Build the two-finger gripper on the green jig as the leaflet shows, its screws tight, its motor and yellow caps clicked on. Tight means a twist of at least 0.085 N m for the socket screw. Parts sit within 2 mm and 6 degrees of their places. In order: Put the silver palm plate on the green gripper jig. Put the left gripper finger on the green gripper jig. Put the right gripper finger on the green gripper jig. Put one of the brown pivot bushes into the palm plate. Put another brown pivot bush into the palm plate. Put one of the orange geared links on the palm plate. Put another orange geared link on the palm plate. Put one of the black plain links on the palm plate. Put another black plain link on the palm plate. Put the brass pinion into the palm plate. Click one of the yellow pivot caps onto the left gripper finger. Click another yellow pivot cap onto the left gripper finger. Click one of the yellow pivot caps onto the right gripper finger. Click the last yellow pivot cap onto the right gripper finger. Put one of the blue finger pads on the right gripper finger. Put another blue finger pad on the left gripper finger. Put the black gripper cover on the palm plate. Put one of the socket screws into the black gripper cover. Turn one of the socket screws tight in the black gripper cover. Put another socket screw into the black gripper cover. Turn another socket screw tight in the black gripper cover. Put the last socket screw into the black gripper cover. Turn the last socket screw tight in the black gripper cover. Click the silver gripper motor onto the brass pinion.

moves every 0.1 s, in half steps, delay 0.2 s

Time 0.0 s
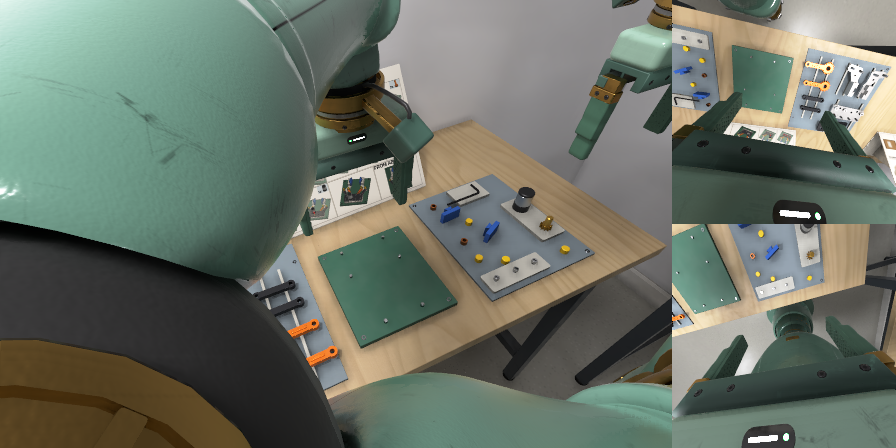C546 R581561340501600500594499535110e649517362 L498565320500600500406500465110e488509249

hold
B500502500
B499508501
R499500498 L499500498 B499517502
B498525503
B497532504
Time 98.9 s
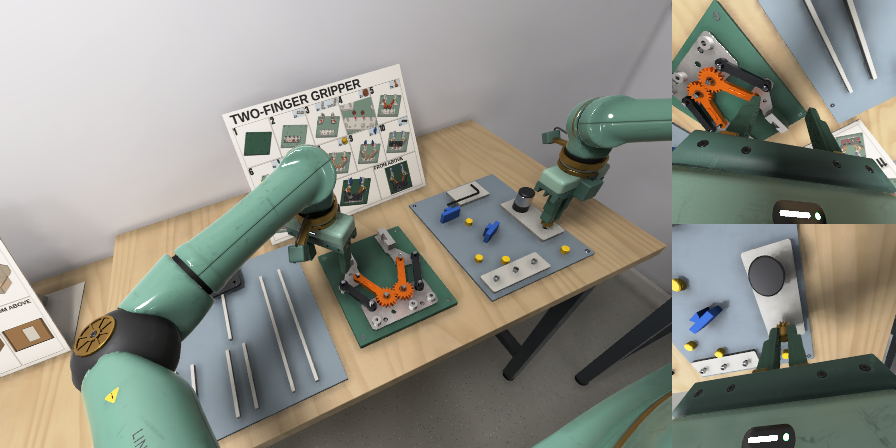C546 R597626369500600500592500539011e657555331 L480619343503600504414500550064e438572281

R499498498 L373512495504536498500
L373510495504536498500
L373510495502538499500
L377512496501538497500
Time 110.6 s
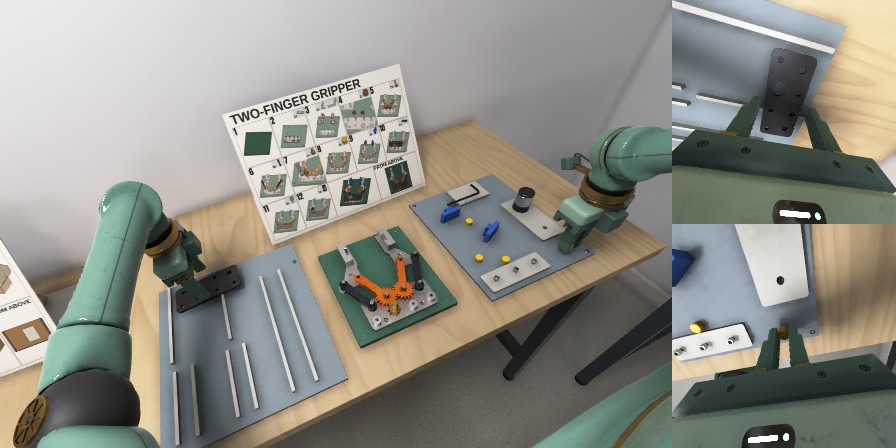C546 R601631354501600500592499539014e664558323 L418628341510599504460500592064e430578269

R492492497
R479484496
R449484492
R420490489e445476555
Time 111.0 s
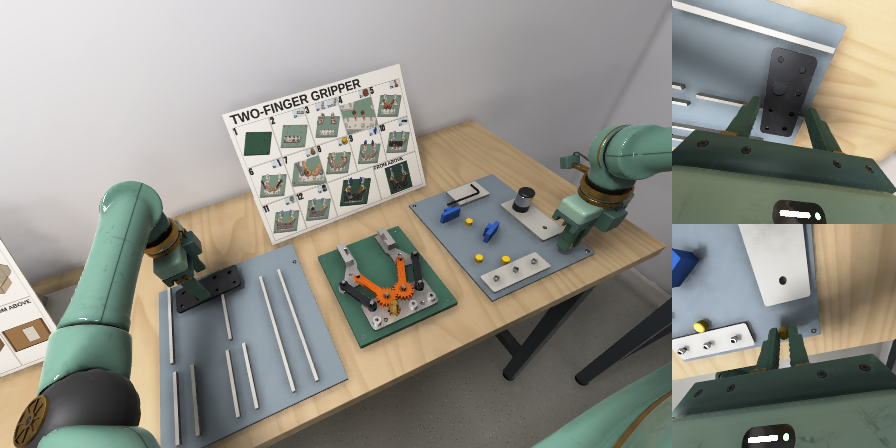C546 R600629354501600500592499539014e664558324 L418628341510599504460500592064e430578269

R396494484e418468570 Le500502500
R385494482e406466571
R382494481
R378492480
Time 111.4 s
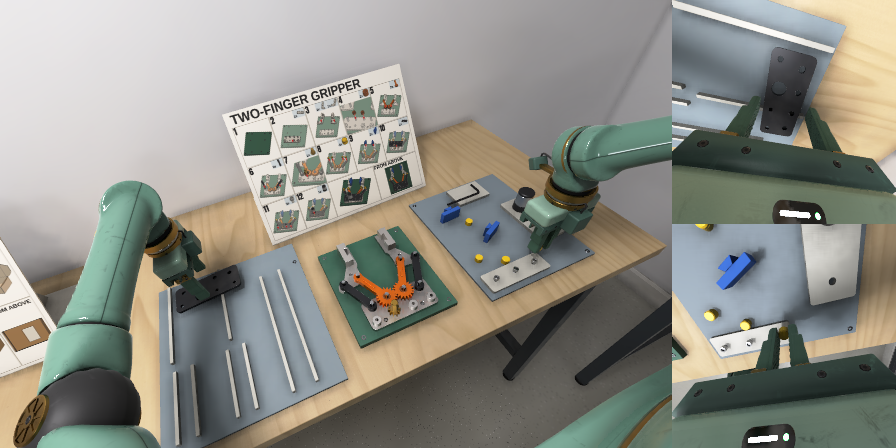C546 R582628351501600500592498539014e652553335 L418628341510599504460500592064e430578269

R380492480
R378492480
R380494482
R378492482
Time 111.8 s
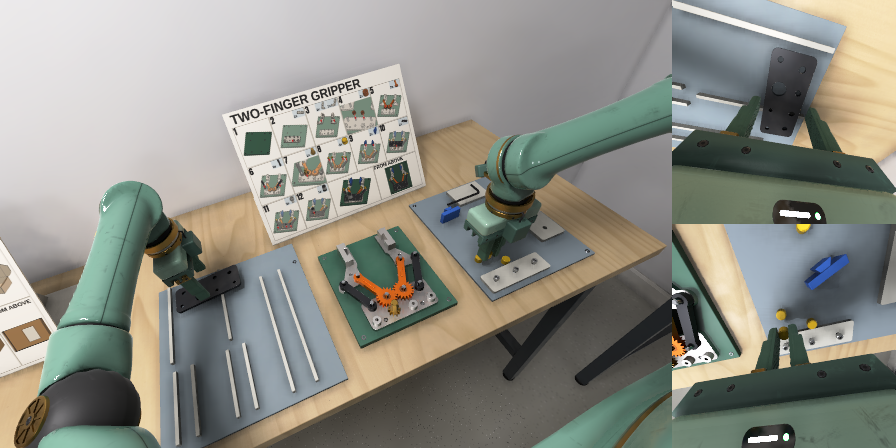C546 R556626347502600500592498539014e627548347 L418628341510599504460500592064e430578269

R380492482
R378492480
R380494482
R378492482
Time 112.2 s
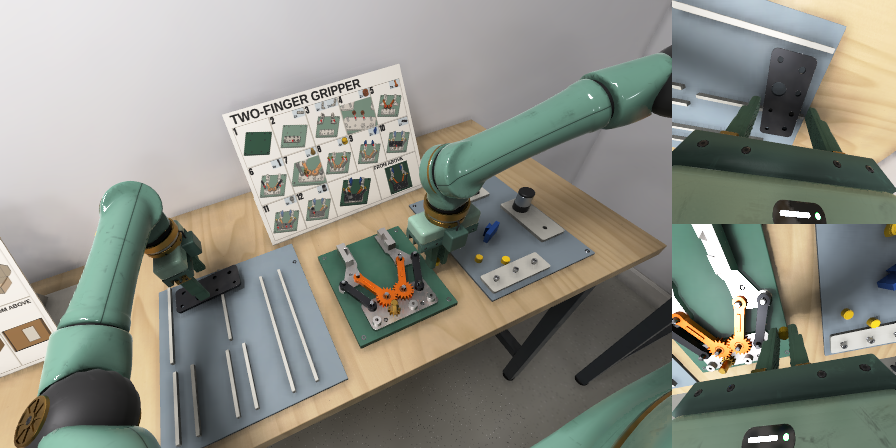C546 R531625343502600500592498539014e602546350 L418628341510599504460500592064e430578269

R380492482
R385492482
R397494486502498504500
R416498489
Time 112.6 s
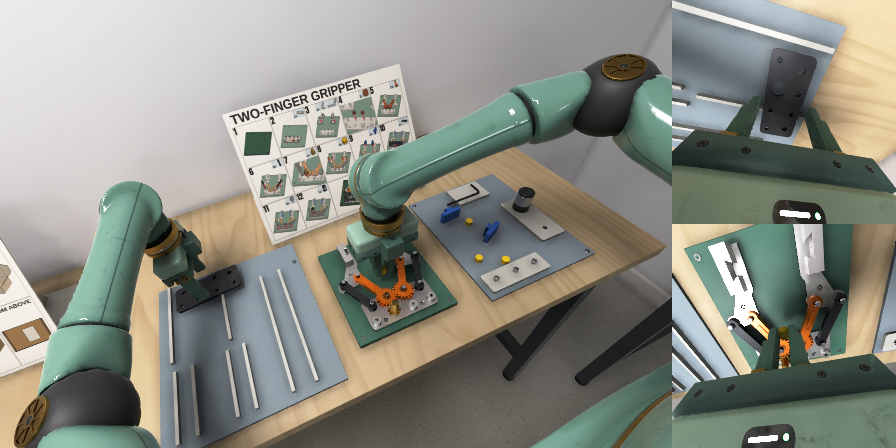C546 R505624339502600500592498539014e577548346 L418628341510599504460500592064e430578269

R448504493
R473510498
R489508500
hold
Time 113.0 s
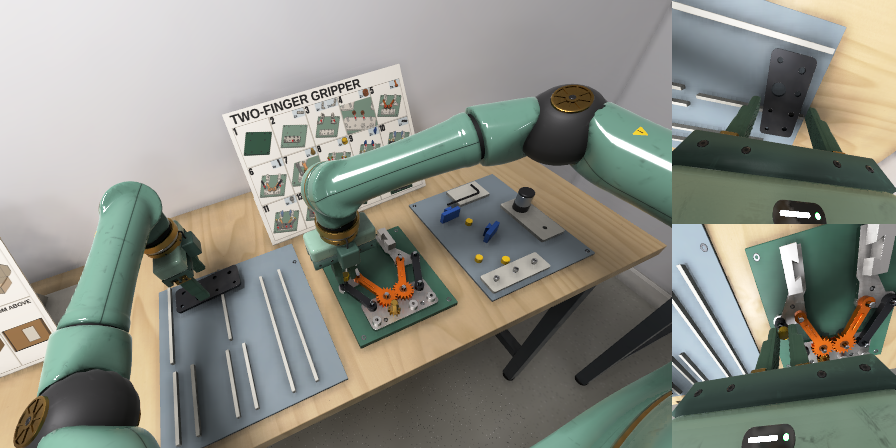C546 R490624337501600500592499540014e561551338 L418628341510599504460500592064e430578269

hold
hold
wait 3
R502508499500502500500
R502514499
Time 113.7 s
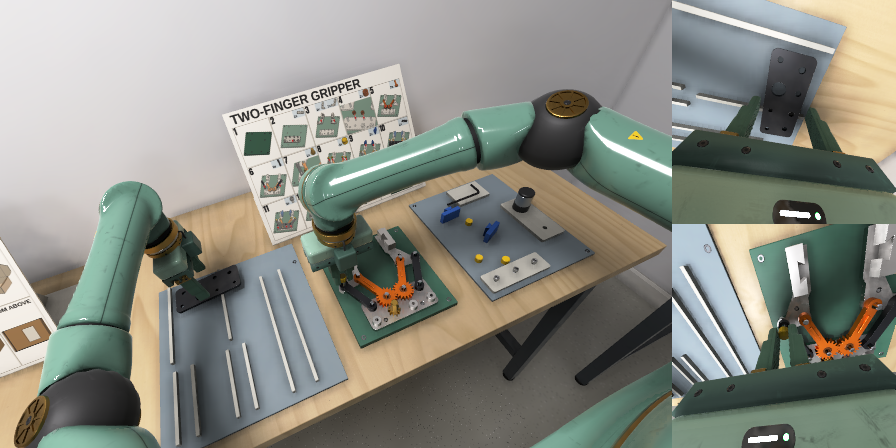C546 R489625337500600500592500540014e560553338 L418628341510599504460500592064e430578269

R502510499
hold
hold
hold
hold
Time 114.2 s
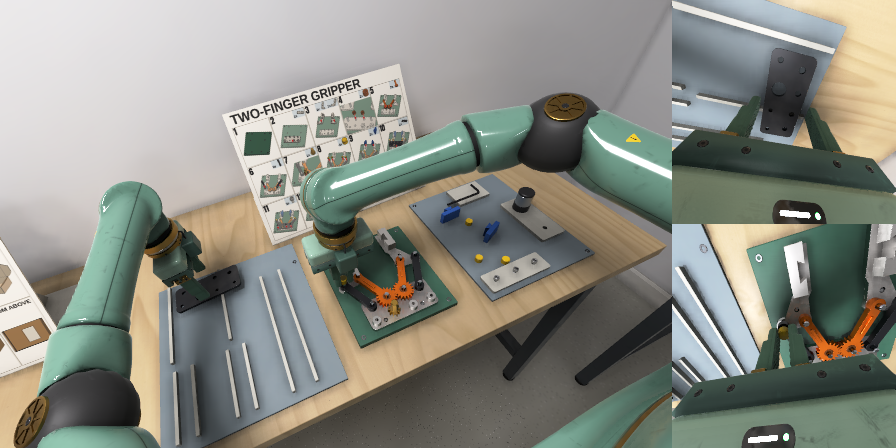C546 R489627337500600500592500539014e560554338 L418628341510599504460500592064e430578269

hold
R504502498
hold
R501502497
hold
R499500498
R498498501
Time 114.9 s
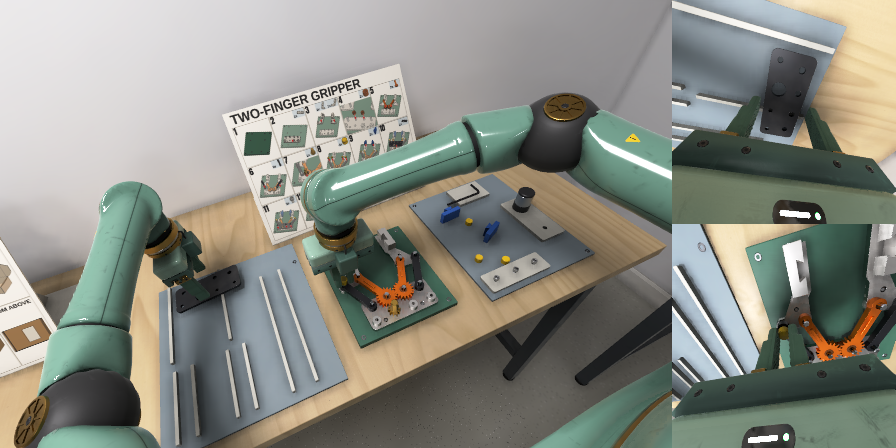C546 R489627336500600500592500539014e560554338 L418628341510599504460500592064e430578269

R498498501
hold
R501498502
hold
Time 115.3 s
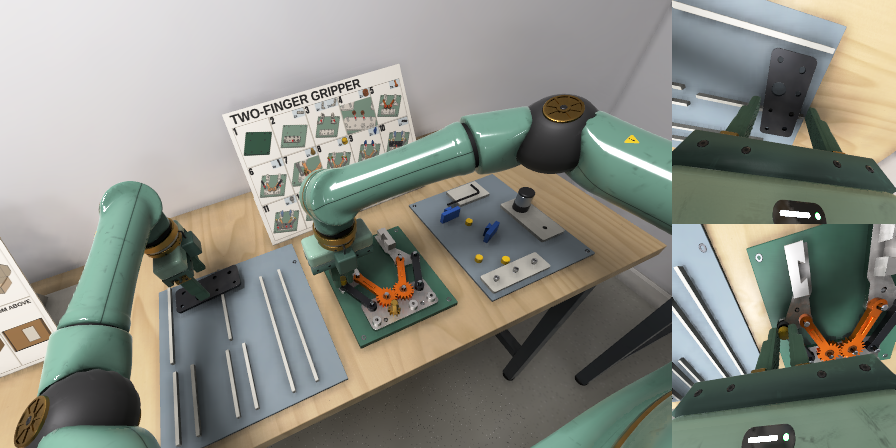C546 R489627337500600500592500539014e559554338 L418628341510599504460500592064e430578269

R503500503
hold
R503498501
R502498499
hold
R500500500
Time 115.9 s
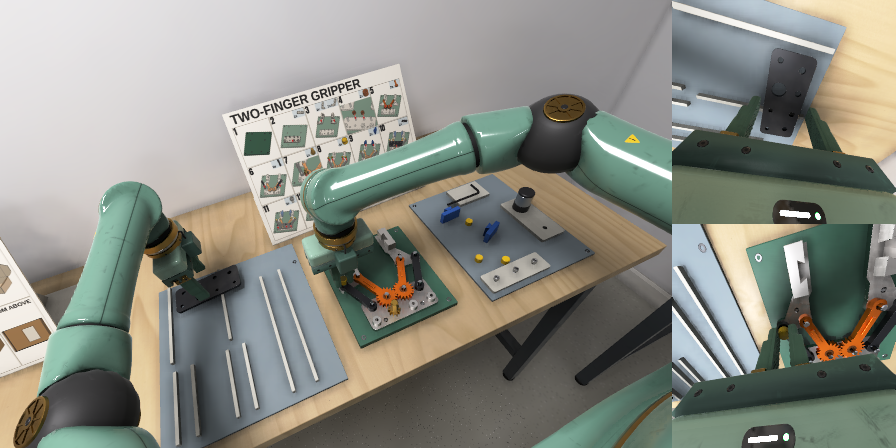C546 R489627337500600500592500539014e560554338 L418628341510599504460500592064e430578269

hold
hold
R502502499
hold
R500502500
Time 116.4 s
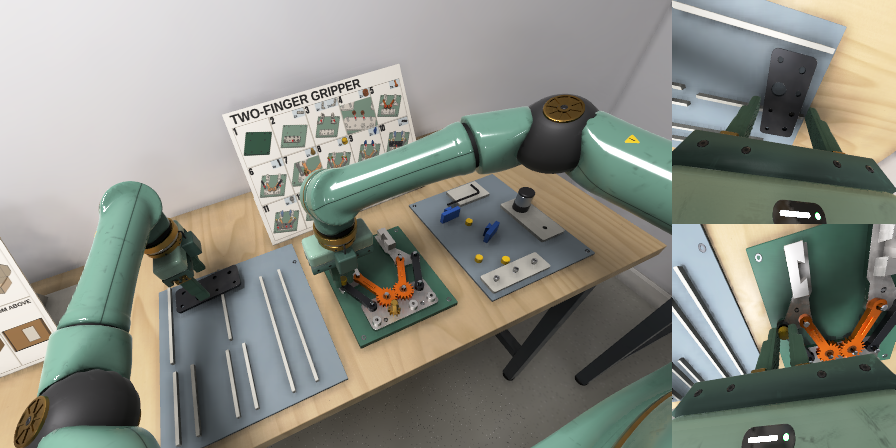C546 R489627337500600500592500539014e560554338 L418628341510599504460500592064e430578269

hold
hold
hold
R502508499
R502516499
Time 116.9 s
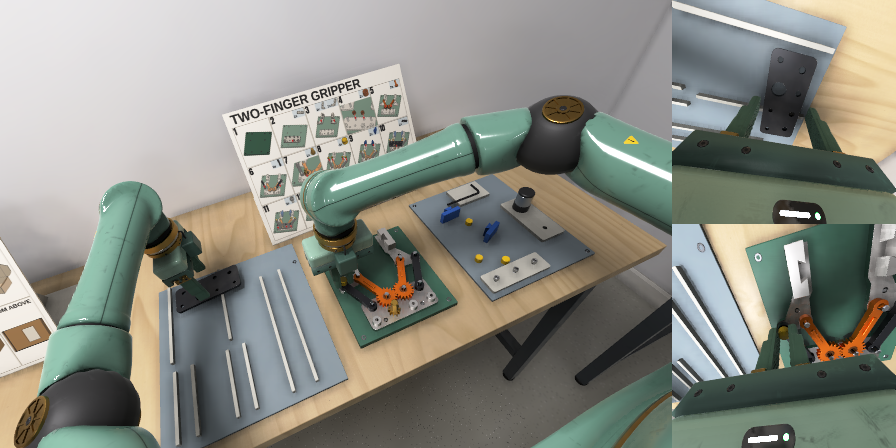C546 R489628337500600500592500539014e560554338 L418628341510599504460500592064e430578269

R500514500
hold
hold
R501502502
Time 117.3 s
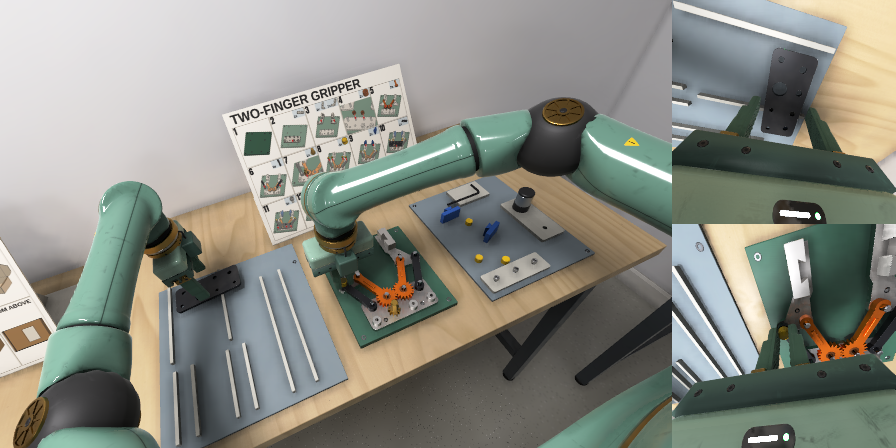C546 R489629336500600500592500539014e559555338 L418627341510599504460500592064e430578269

R501492502
hold
R502492499
hold
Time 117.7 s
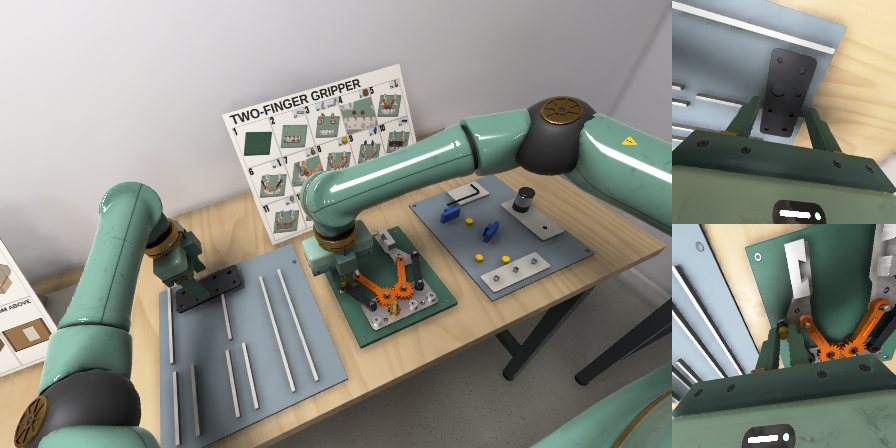C546 R489628337500600500592500539014e560555338 L418628341511599504460500592064e430578269

hold
R500498500
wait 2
R500502500
R500506500
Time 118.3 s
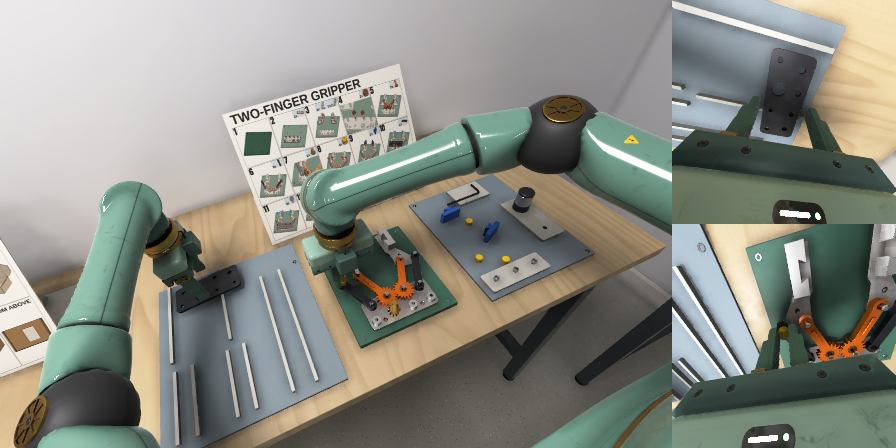C546 R489628337500600500592500539014e560554338 L418628341510599504460500592064e430578269

hold
R503502501500500500515
R503500501500500500507
R502496499
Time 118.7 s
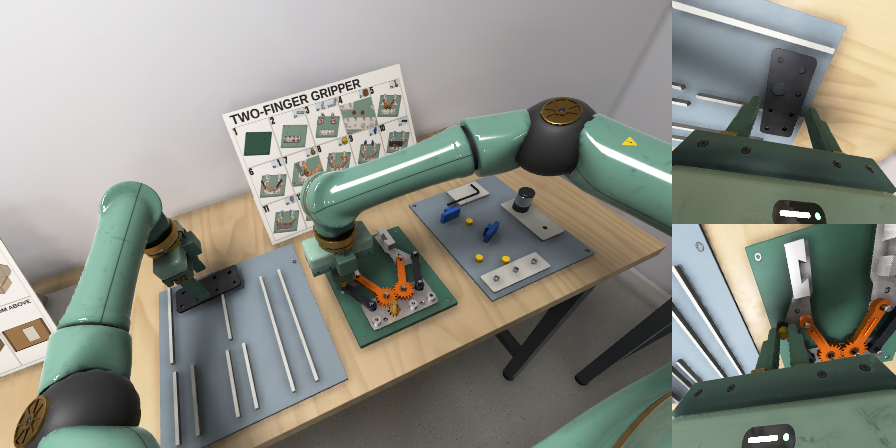C546 R489629336500600500592500539014e559555338 L418628341510599504460500592064e430578269

R499478498
R502460499
R518448501
R539448506500500500504
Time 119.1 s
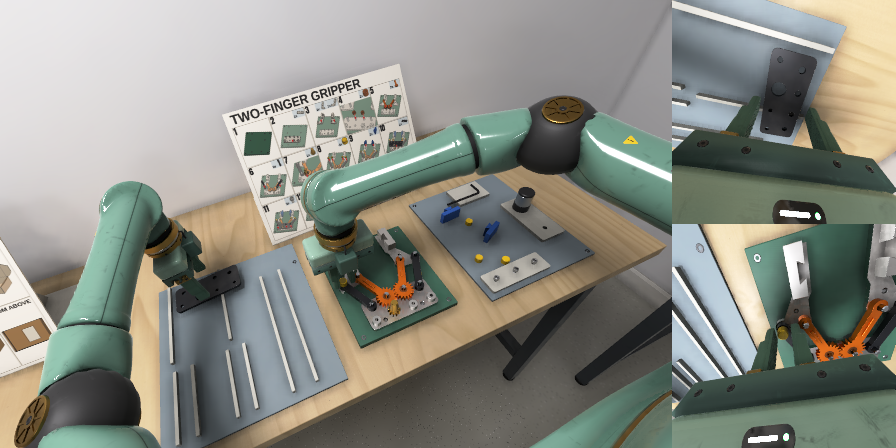C546 R489627337500600500592500539021e560554338 L418628341510599504460500592064e430578269

R572468514
R603492521
R622512524
R628520524
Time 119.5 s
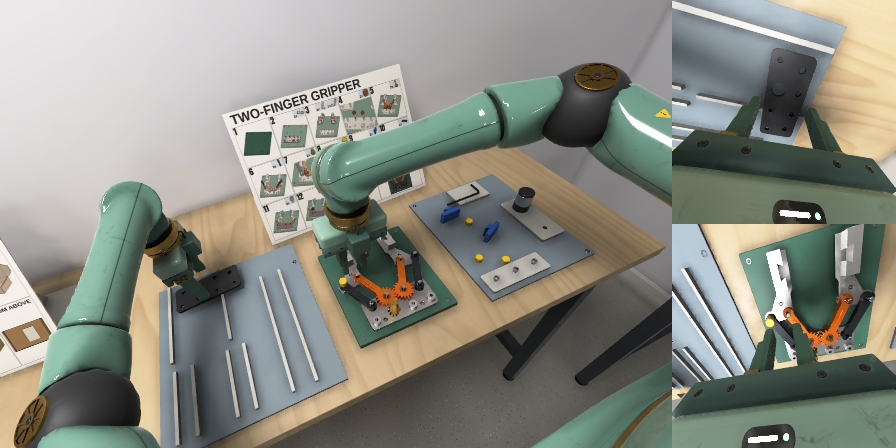C546 R497618339500600501592500539025e569546342 L418628341511599504460500592064e430578269

R626524524
R626524524
R628526524
R626526524
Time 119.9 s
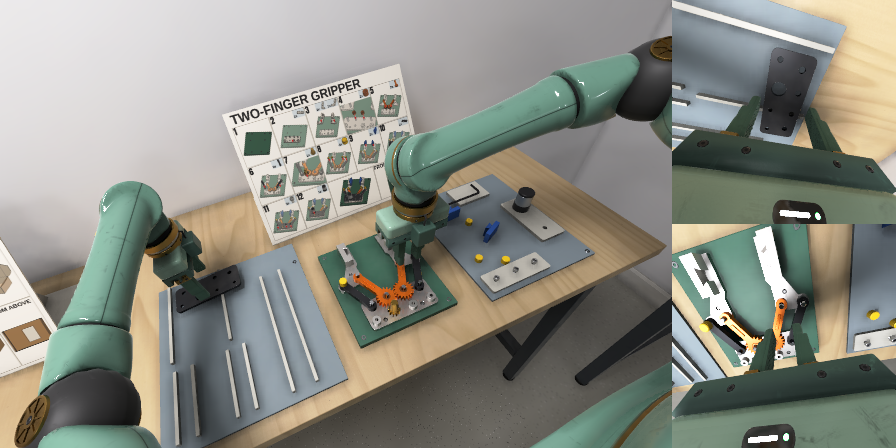C546 R523621344499600501592500539025e593546350 L418628341511599504460500592064e430578269

R614524521
R593522516
R562522509
R532522504499498498500
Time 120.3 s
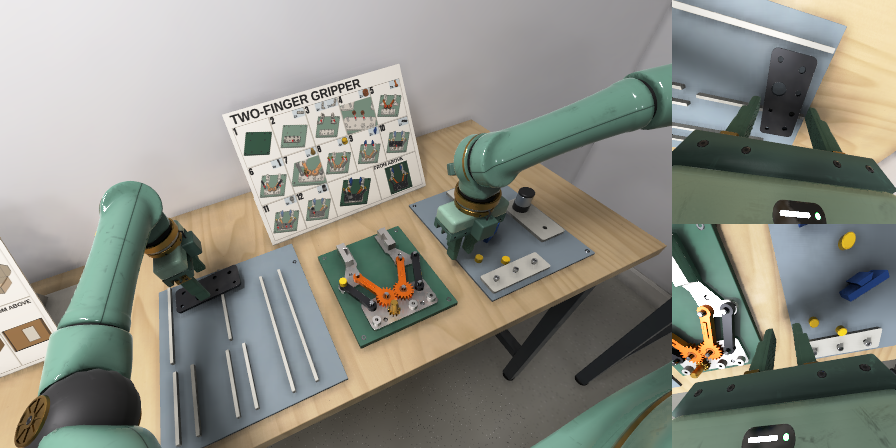C546 R549626349499600500592500539025e619549350 L418628341510599504460500592064e430578269

R512514502
hold
hold
hold
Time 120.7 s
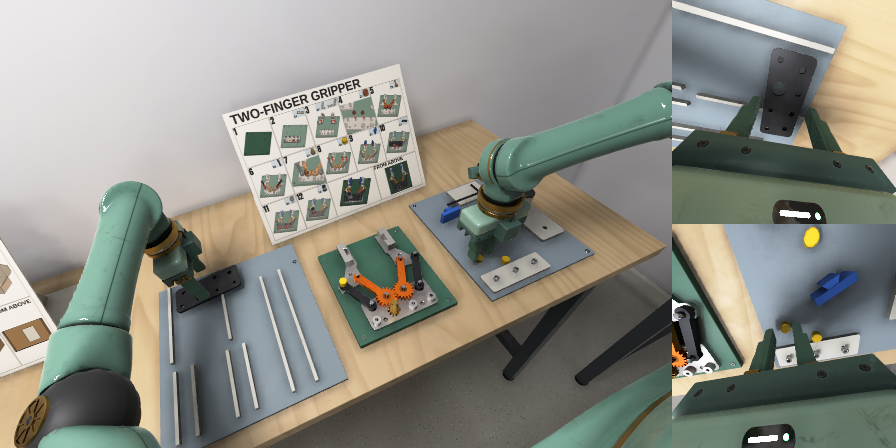C546 R557630351500600500592500540025e627552348 L418628341510599504460500592064e430578269

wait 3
R504508498
R504518498
R504520498
R502514499
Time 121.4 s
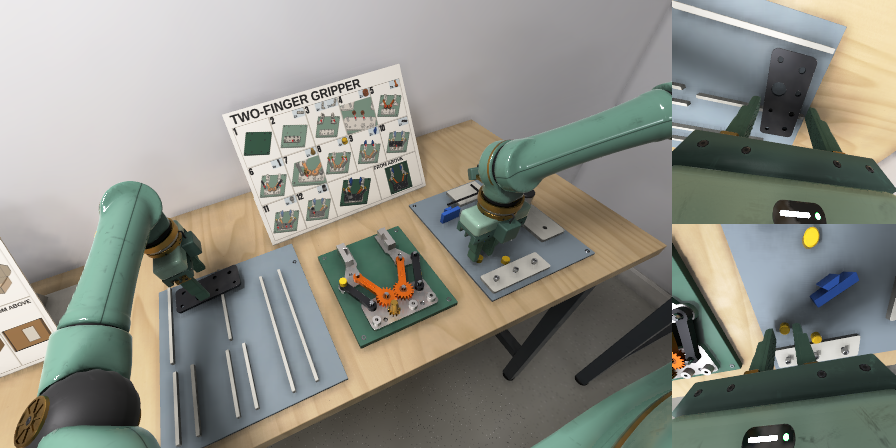C546 R558632351500600500592500540025e627552348 L418628341510599504460500592064e430578269

R499508498
R499502498
hold
R502498499500502500475
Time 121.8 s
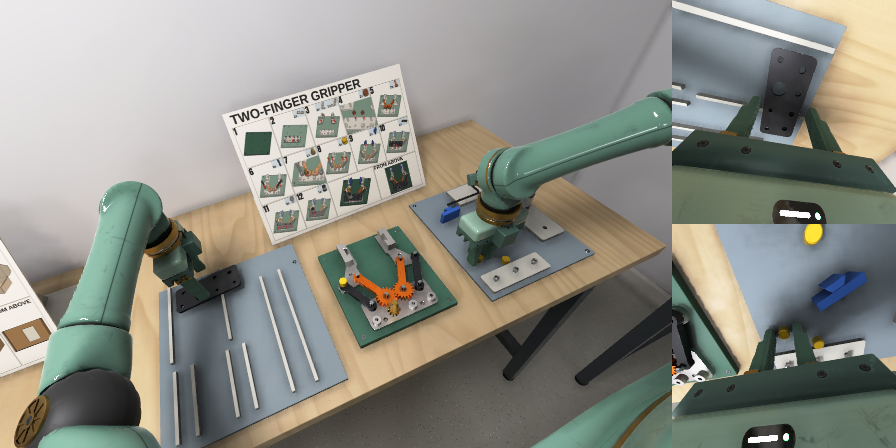C546 R558634351500600500592500540025e626554348 L418628341510599504460500592064e430578269

hold
hold
hold
hold
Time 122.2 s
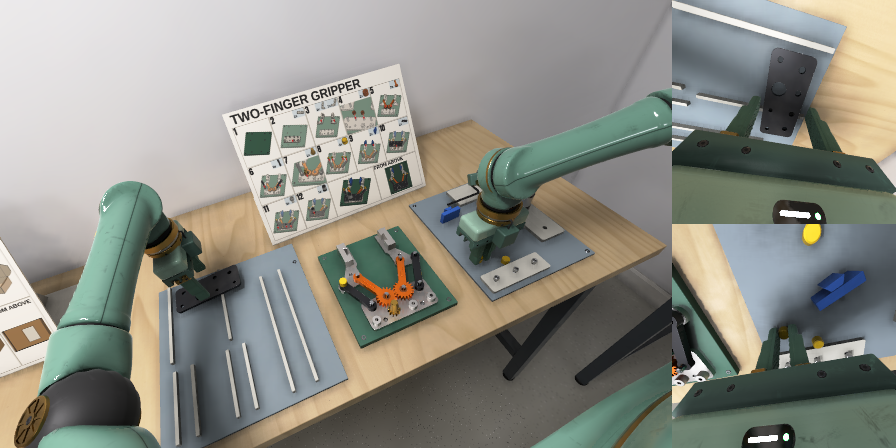C546 R558634351500600500592500539013e626554348 L418628341510599504460500592064e430578269

R499490498
R499482498
R500480500
R502482499
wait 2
